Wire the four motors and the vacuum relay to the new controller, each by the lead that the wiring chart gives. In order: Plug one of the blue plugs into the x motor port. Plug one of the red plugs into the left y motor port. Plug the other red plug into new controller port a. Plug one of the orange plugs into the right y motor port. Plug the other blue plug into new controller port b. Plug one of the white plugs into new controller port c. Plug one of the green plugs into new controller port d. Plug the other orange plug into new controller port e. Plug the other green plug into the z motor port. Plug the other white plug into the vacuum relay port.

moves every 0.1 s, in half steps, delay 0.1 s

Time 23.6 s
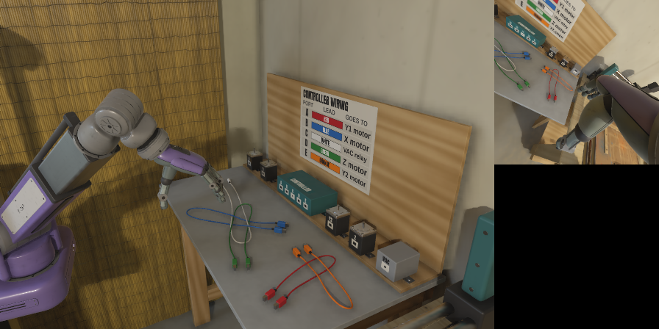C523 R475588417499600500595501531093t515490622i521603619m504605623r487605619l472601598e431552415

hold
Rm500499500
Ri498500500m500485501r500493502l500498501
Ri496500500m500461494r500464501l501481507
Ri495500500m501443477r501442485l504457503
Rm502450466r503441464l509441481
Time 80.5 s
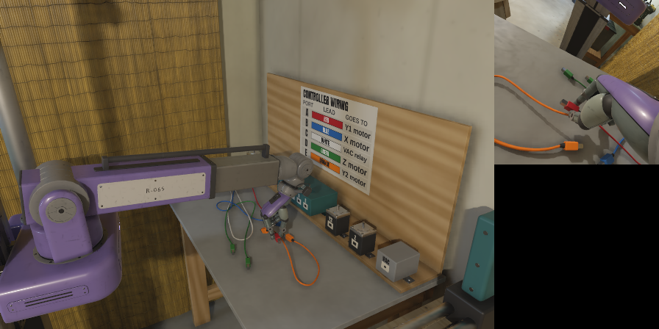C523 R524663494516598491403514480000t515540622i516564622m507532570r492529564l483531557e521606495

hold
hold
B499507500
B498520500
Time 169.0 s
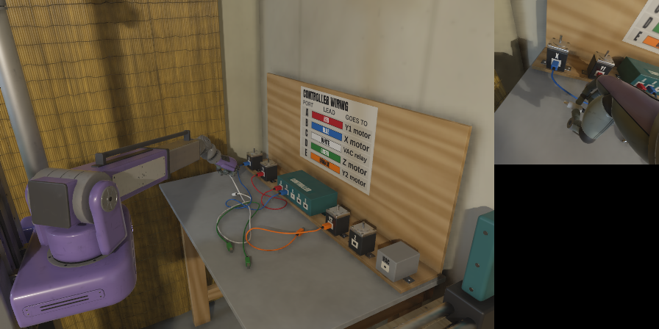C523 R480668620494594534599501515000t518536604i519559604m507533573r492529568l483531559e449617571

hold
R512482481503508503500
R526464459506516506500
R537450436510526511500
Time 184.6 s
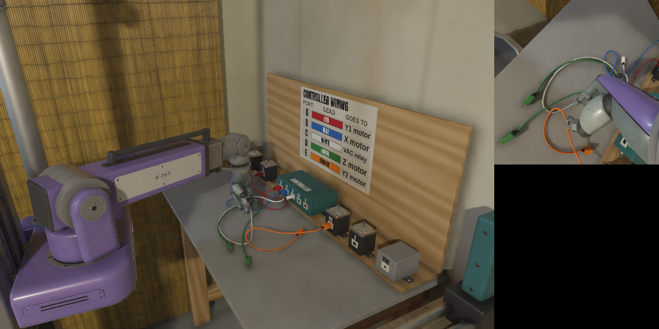C523 R498654516534579449466561572010t515527622i515568623m506536587r491531578l482532570e478594504

R470506462491428511500
R471508464487430517500
R473510465483434525500
R476510468479438532500
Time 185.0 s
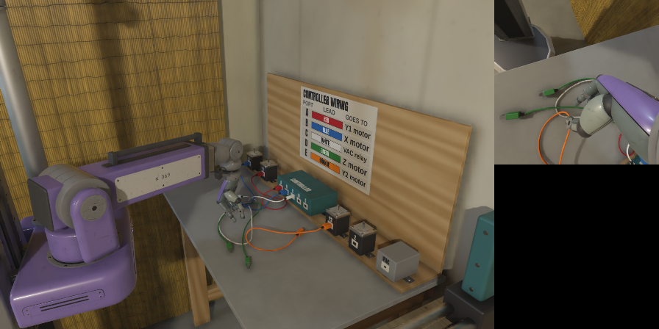C523 R491656509549580466430559540010t515527622i515568623m506536587r491531578l482532570e473596498

R479512469478442539500
R479514471478448546500
R481520470480450545500
R484524472487456543500
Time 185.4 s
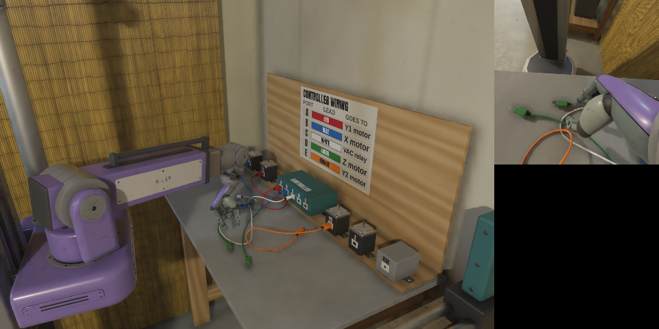C523 R486659503537589472408538498010t515527622i515568623m506536587r491531578l482532570e477600501

R488522479495466534500
R494518489499478522500
R499512496499488511500
hold
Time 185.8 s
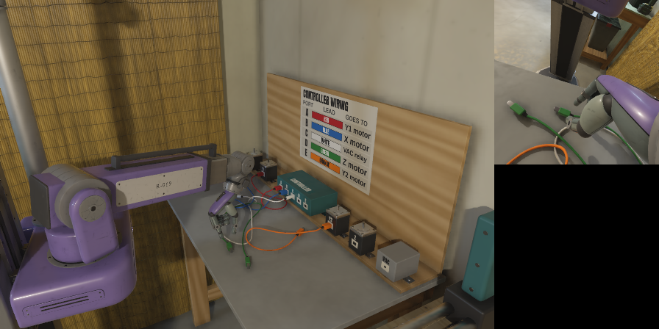C523 R483664500524594476405518475010t515527622i515568623m506536587r491531578l482532570e481607503

hold
hold
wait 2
R502512489500494500500
R504528480500490500500
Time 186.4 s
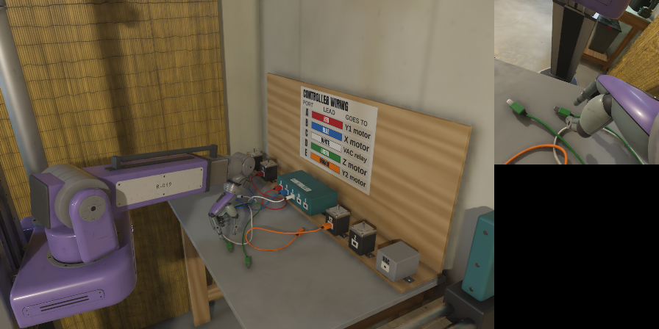C523 R483664499524594476405517474010t515527622i515568623m506536587r491531578l482532570e481608504

R502534482
R499532492
R499524496502498499500
R499516498
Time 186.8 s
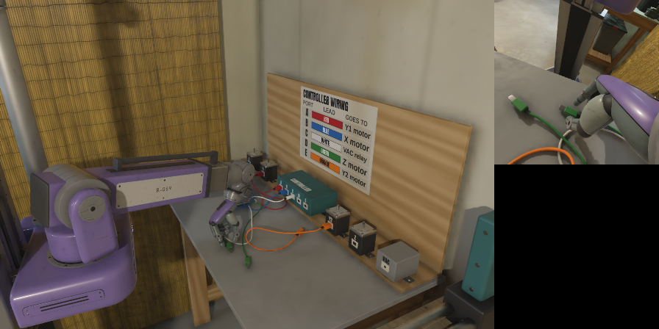C523 R484671497525594477406517470010t515527622i515568623m506536587r491531578l482532570e481614502

hold
hold
Rt500502500i500497500
Rt500505500i501494499
Rt500505500
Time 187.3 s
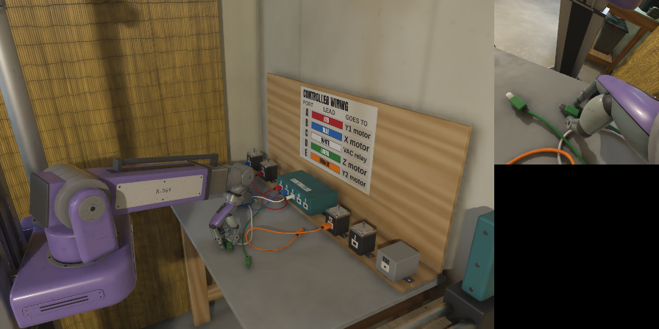C523 R483673497525594478406517469009t515528622i515567623m506536587r491531578l482532570e481615502

Rt500505500i501497500
R501500497t500504500i500501500
Rt500504500
Rt500504500i500499500
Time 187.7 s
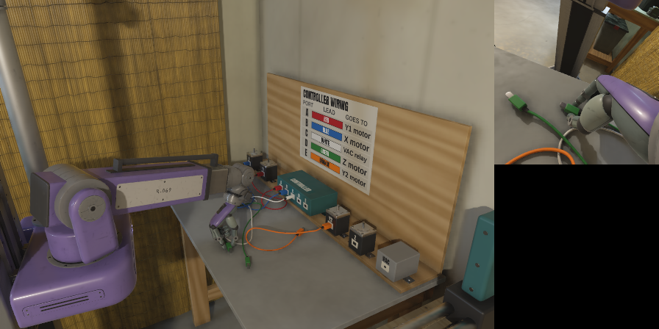C523 R484673497525594478407518469001t515533622i516562622m506536587r491531578l482532570e481615502

Rt500499500i501496499
Rt500503498i500496499m500500499
Rt501511496i501489498m500499497r500499497l501499498
Rt502519492i502484495m500498496r500499496l501499496
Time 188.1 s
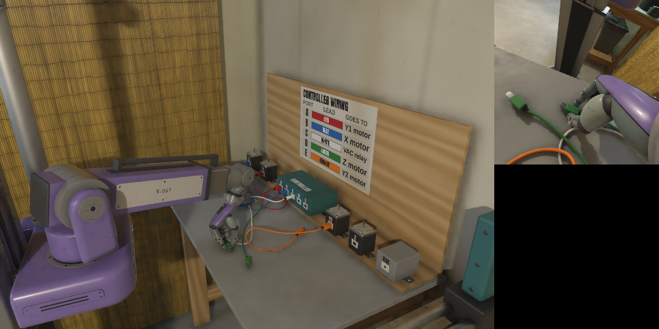C523 R484673497525594478407518469000t515534622i516561622m506536587r491531578l482532570e481615502

Rt502517494i503485496m500498496r500499496l502499496
Rt501510497i501491498m500498496r500499496l502500496
Rt501507498i501493499m500498496r500499496l501500496
Rm500499496r500499496l501499496
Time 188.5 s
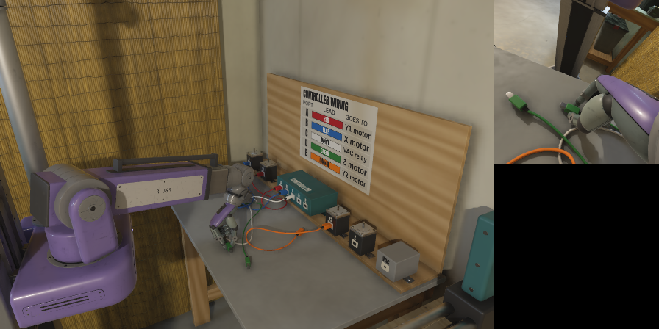C523 R484673497525594478407518469000t515536622i516560622m506533581r492529573l483531564e481615502

Rm501499496r500499496l501499496
Rm501499496r500499496l501500496
Rm500499496r500499496
Rm500499496r500499496l500500498
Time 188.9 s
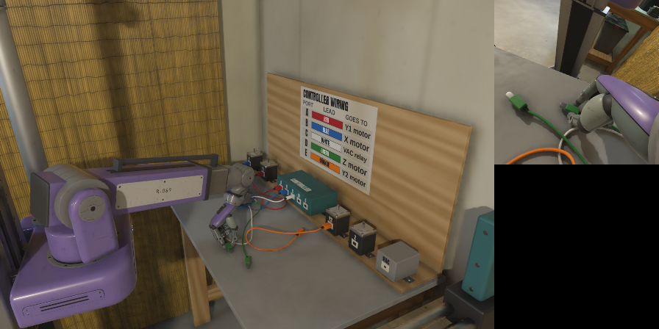C523 R484673497525594478407518469000t515535622i516560622m507532576r492528569l484531559e481615502

hold
Rt501509497m500500497r500500497
R501498497
R501496497
R501492497m500501498r500501498l500501500
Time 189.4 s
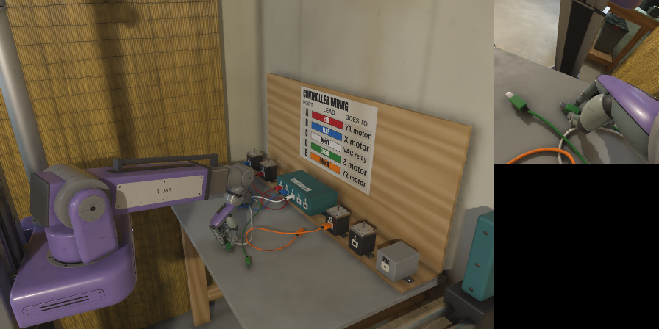C523 R484673497525594478407518469000t515536622i516560622m507532572r492528566l484530557e481615502

R499484498
R498476501
R497466499
R499460496
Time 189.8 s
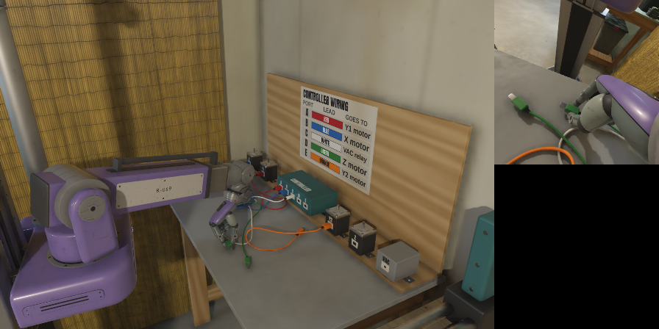C523 R484670497525594478407518469000t515536622i516560622m507533570r492528565l483531556e480613502

R499468496
R499480498r500500498
R500488500
hold
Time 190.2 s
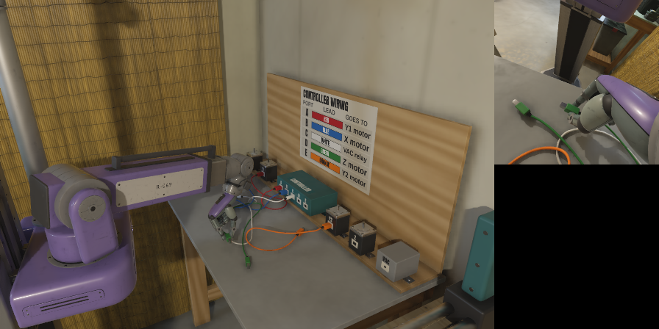C523 R483664497525594478407518469000t515536622i516560622m507533570r492529565l483531556e480608501

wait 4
R499500498
hold
hold
hold
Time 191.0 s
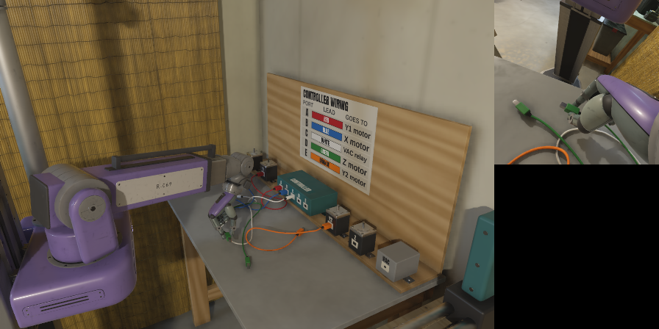C523 R483663497525594478407518469000t515536622i516560622m507533570r492528564l483531556e480607502

R509490507502516493500
R519482517504534486500
R525480523508550480500
R525480523512558475500t502510496
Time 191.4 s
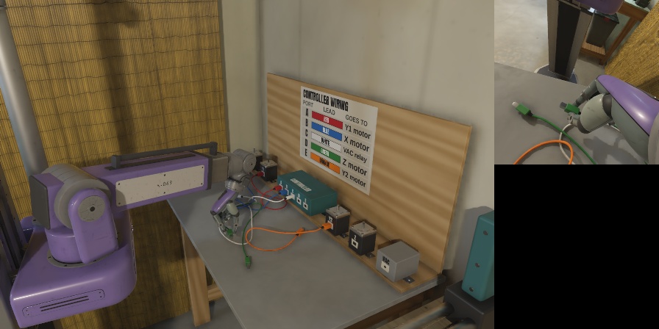C523 R486661500528593475404524485000t515536622i516560622m507533570r492528564l483531556e482605502

R523482524518562473500t502512496i501491498
R521486524521564476500t502513495i501489497
R520486523523564480500t503515494i502487496
R520486523521566482500t503517493i503485495
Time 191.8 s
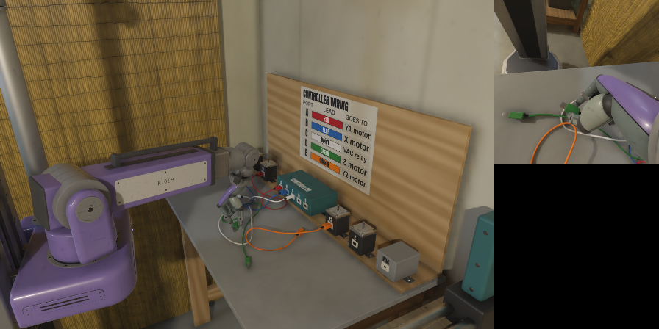C523 R491658505532591472414540532000t515536622i516560622m507533570r492528564l483531556e484599496

R522488520519568489500t503518492i503482494
R524490521518568496500
R527492522515568506500
R526492521512568511500t502517493
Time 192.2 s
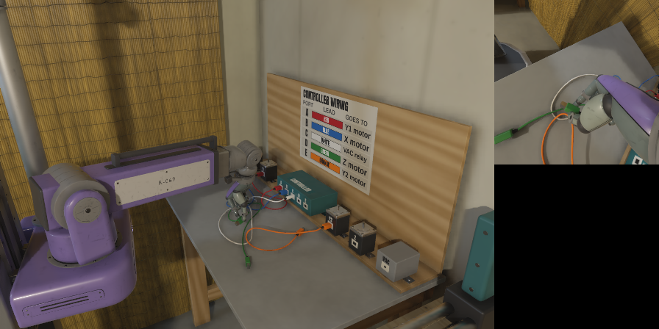C523 R496656511522593470443538573000t516537621i516560622m507533570r492528564l483531556e484596491

R528494520508566518500
R528496520504566524500
R528496520500564530500
R529496517498562532500t502515494i503484495
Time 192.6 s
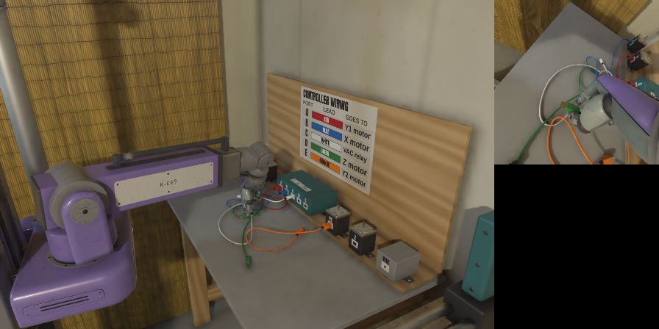C523 R501655515493595469481529594000t516537621i516560622m507533570r492528564l483531556e493597489

R529498517495560535500t502517493i503482494
R529498517494560538500
R529498515494560538500
R528500514495558535500
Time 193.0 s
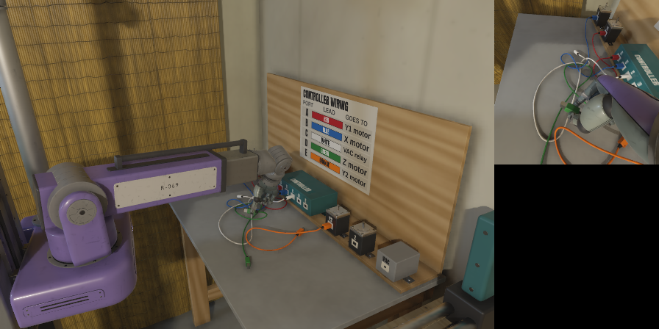C523 R506655520455586477515533593000t516537621i516560622m507533570r492528564l483531556e505600490

R526500514495560535500
R526502514495562535500
R525502512497562533500
R525504512497562533500
